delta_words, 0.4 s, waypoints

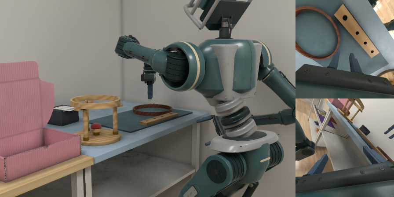R 265 474 1682, -96 19 -22, -28 -77 57, 110. L 11 322 1822, -1 100 0, -10 0 -99, 30. Base. Camera 1240, 0 18 98, 100 0 0

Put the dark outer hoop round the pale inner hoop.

R right 0 L right 14 down 34 away 31 ccw 6 B500500500
